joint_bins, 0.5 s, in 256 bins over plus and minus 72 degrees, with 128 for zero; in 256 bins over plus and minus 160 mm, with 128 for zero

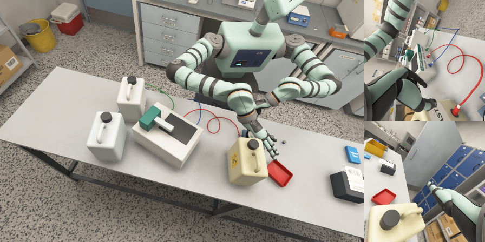R joints 88 66 -54 90 108 -70 41, 603 -169 263, 10 21 -97, 88 44 19, 25, tips 47 87 62, 22 121 81, 4 129 86. L joints 95 31 -61 94 108 -70 -8, 461 -118 192, 36 -9 -93, 24 97 0, 20, tips 13 -17 105, 13 -62 105, 6 -37 62. Torso joints 251. Base. Camera 848 -544 853, -51 16 -85, 13 99 11

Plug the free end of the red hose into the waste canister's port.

141 149 120 153 147 111 167 80 128 128 128 128 128 128 128 128 128 130 129 126 128 129 130 128 61 128 128 128 128 128 128 128 128 128 127 128 128 128
